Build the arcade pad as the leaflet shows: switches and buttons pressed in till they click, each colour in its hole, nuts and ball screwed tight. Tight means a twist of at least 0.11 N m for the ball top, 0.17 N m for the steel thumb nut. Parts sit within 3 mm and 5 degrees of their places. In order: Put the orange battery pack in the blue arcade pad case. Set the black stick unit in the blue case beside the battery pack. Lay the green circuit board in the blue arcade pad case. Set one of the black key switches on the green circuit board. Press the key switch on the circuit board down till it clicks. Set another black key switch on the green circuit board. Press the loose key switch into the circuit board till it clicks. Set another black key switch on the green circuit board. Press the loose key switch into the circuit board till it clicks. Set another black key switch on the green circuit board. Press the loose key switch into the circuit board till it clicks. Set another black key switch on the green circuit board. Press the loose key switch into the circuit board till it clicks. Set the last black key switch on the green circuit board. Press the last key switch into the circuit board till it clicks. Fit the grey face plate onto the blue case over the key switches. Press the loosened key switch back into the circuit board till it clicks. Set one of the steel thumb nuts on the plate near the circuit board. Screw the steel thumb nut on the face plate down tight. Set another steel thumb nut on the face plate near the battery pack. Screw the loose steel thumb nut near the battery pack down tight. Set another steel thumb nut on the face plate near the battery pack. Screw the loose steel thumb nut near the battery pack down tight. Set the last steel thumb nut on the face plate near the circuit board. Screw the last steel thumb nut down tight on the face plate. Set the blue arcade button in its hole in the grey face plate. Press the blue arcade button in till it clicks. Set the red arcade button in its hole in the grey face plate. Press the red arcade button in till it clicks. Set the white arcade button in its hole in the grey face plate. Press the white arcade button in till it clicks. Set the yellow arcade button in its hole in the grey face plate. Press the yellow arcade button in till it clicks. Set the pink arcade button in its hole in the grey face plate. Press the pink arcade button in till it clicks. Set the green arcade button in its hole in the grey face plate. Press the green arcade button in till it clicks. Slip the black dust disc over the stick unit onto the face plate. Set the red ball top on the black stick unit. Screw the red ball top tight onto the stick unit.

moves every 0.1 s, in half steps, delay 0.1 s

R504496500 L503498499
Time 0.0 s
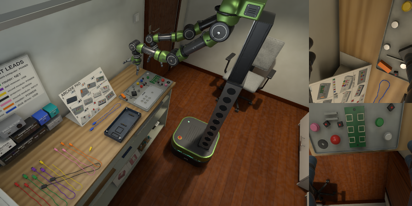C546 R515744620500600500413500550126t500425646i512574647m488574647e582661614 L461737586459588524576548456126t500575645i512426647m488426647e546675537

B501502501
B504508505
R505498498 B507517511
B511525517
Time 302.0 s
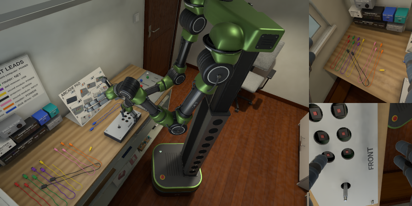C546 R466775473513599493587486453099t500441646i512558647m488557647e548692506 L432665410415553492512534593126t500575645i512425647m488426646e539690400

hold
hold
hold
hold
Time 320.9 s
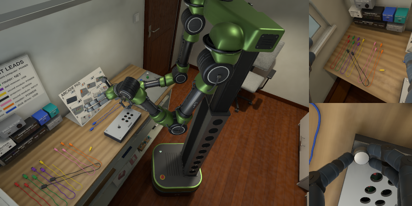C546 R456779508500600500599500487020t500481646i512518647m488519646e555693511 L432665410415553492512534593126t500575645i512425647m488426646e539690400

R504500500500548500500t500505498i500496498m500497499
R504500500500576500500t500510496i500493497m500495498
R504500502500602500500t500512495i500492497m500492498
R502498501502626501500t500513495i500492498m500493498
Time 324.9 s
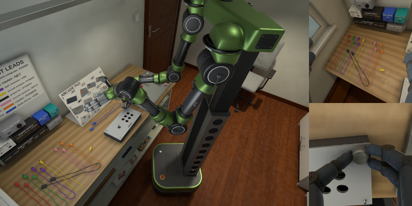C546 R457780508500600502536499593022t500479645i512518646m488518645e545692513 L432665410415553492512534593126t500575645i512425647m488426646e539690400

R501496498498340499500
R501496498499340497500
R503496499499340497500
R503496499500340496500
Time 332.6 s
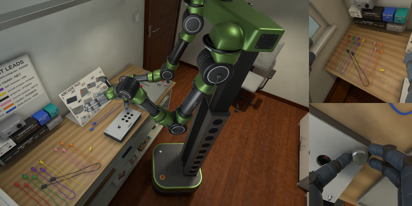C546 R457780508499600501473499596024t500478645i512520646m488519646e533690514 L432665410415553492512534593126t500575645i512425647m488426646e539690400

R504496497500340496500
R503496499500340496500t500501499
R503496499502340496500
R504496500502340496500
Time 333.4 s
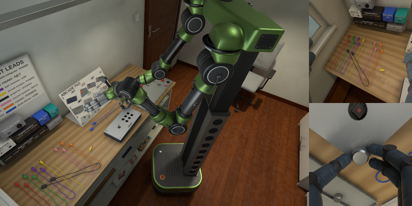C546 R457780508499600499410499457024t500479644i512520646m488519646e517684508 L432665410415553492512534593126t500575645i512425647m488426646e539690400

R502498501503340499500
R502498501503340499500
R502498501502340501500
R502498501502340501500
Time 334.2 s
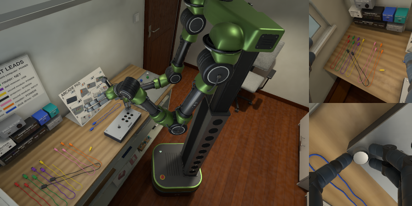C546 R457780508502600499557498418023t500479644i512520646m488519646e543692508 L432665410415553492512534593126t500575645i512425647m488426646e539690400

R502498501500372504500
R500498500500386504500
R497498501500412504500
R497498501500444504500
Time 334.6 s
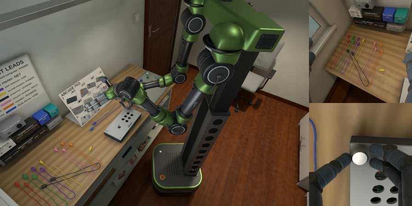C546 R457780508502600500596498474025t500479644i512521646m488520646e553693511 L432665410415553492512534593126t500575645i512425647m488426646e539690400

hold
Rt500499501i500501500m500501500
Rt500498501m500502501
hold
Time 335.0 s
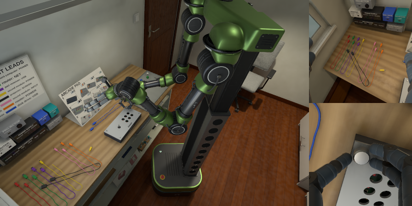C546 R456780508500600501600500491025t500479645i512521646m488520646e555693511 L432665410415553492512534593126t500575645i512425647m488426646e539690400

Rt500498501m500502501
R503498499498502499500t500504500i500496500m500496500
R503498499498504499500t500504500
R502498501499510502500t500505500m500495500
R502498501499514502500t500504500i500496500m500496500
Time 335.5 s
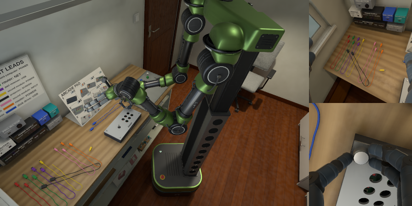C546 R456780508500600500600500490021t500480645i512519646m488518646e555693511 L432665410415553492512534593126t500575645i512425647m488426646e539690400

R502500501500524500500t500503499i500499500m500498500
R503500499500538500500t500509496i500494498m500494497
R503500499500562500500t500514494i500490497m500490496
R504500500500590500500t500514494i500490496m500490496
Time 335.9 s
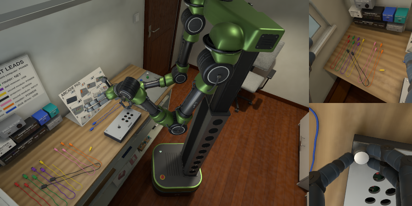C546 R456780508500600500597500476017t500482645i512517646m488516646e554693511 L432665410415553492512534593126t500575645i512425647m488426646e539690400

R504498502500614500500t500515494i500490496m500490496
R504498502502634501500m500491497
R504498502502644501500i500491497
R504498502503650499500
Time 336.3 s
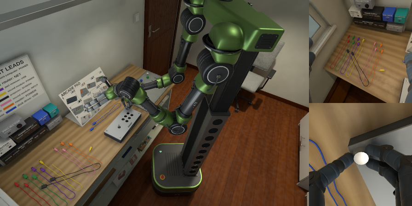C546 R456780508500600499566499425015t500483645i512515645m488515645e549692510 L432665410415553492512534593126t500575645i512425647m488426646e539690400

R504498500503654499500
R504498500503654499500
R503498499501654498500
R503498499501654498500
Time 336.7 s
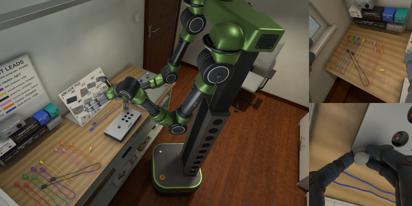C546 R457780509499600499490499401015t500483644i512516645m488515646e536690507 L432665410415553492512534593126t500575645i512425647m488426646e539690400

R504496497499654497500
R504496497499652497500
R504498497499652497500
R502498496497652496500
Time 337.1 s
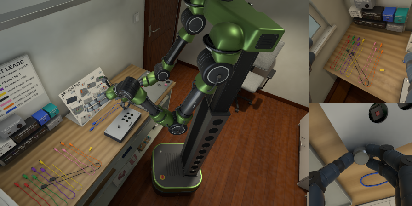C546 R457780509498600500420498440015t500483644i512516646m488515646e522686507 L432665410415553492512534593126t500575645i512425647m488426646e539690400

R501498498497654496500
R501498498496654498500
R501498498496654498500
R499498497498654499500
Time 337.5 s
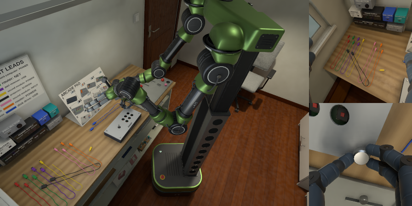C546 R457780508499600501402499519015t500483644i512516646m488515646e517683511 L432665410415553492512534593126t500575645i512425647m488426646e539690400

R499498497497654501500
R499498497497654501500
R498498499496654503500
R498498499496654503500
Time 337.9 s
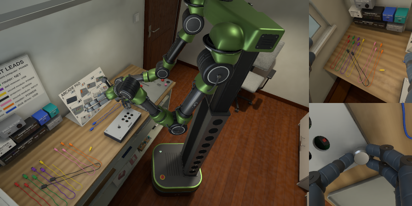C546 R457780508500600502447499585015t500483644i512516646m488515646e524687514 L432665410415553492512534593126t500575645i512425647m488426646e539690400

R498496499496654503500
R500498500496654503500
R499498502496654503500
R499498502498654504500
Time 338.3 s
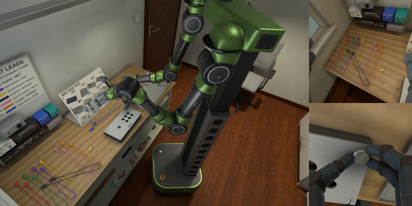C546 R457780508501600501527499596015t500483644i512516646m488515646e539691514 L432665410415553492512534593126t500575645i512425647m488426646e539690400

R499496502498634504500
R500496500499590506500
hold
hold
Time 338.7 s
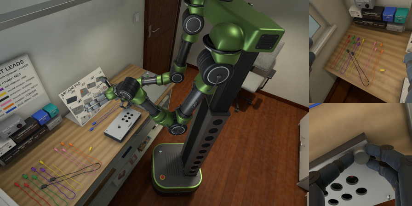C546 R457780508501600500580499559015t500483644i512516646m488515646e550693512 L432665410415553492512534593126t500575645i512425647m488426646e539690400

R502496501499506502500
hold
Rt500514495i500489496
hold
R502496501500494500500t500508497i500494498m500495498
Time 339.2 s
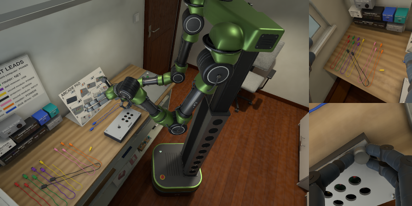C546 R456780508500600500583500556015t500483644i512516646m488515646e552693512 L432665410415553492512534593126t500575645i512425647m488426646e539690400

R502496501500480500500t500501500i500499500m500499500
R502496501500454500500t500499500i500501500m500501500
R502496501500414500500t500498500i500503500m500503500
R502498501500382500500t500497500i500503500m500504500
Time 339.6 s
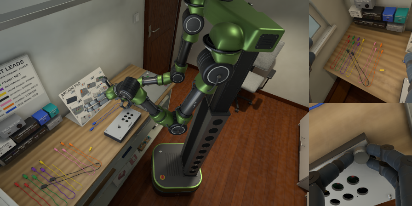C546 R457780508500600500578500563018t500481645i512517646m488516646e551693512 L432665410415553492512534593126t500575645i512425647m488426646e539690400

R502498501500360500500t500498499i500503500m500503500
R501498498498352499500
R501496498498348499500
R501496498498346499500m500502500
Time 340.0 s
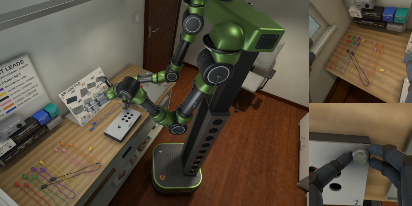C546 R457780508500600501521499598024t500478645i512520646m488519646e540691514 L432665410415553492512534593126t500575645i512425647m488426646e539690400

R503496499498346499500t500499501i500501500
R504496500499346497500i500502500m500502500
R504496500500348496500
R504496500502348496500t500499500m500501500
